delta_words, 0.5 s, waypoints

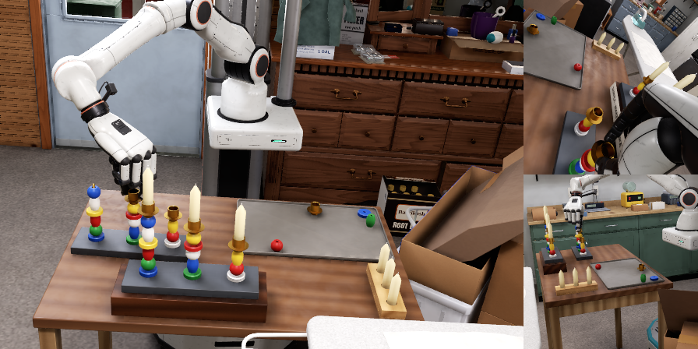R -247 707 1274, 2 100 0, 92 -2 -40, 11, tips 21 43 176, 22 88 179, 10 63 99, -14 59 88, -31 58 79. Camera 874, 4 45 89, 100 -8 0

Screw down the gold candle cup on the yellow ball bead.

R right 0 tipaway 0 close 5t481505499i518496499m500500500r500500500l501500500
